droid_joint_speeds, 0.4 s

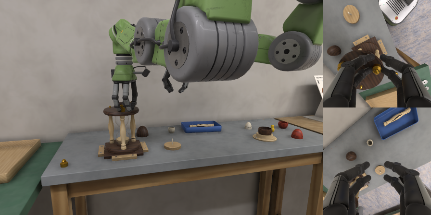R joints -2 15 72 25 120 148 -93, 592 -174 227, 0 1 -100, -82 -58 0, 32, tips 19 -24 146, 18 24 146, -18 24 146, -18 -23 146. L joints -12 0 85 22 51 -137 13, 548 98 187, 0 0 -100, -63 77 0, 10, tips 18 14 146, 18 -13 146, -18 -18 147, -18 17 147. Torso joints 822. Base. Camera -131 440 334, 79 -58 -20, -60 -80 -1

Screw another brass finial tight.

[0.00, 0.00, 0.00, 0.00, 0.00, 0.00, 0.00, 0.74, 0.000, 0.000, 0.000, 0.000, 0.000, 0.000, 0.000, 0.000, 0.000, 0.000, 0.000, 0.000, 0.06, -0.06, -0.18, 0.37, 0.20, -0.27, -1.72, 1.00, 0.000, -0.009, -0.003, 0.000, 0.013, -0.006, 0.000, 0.013, -0.005, 0.000, -0.014, -0.006, 0.000, 0.000, 0.000, 0.000]
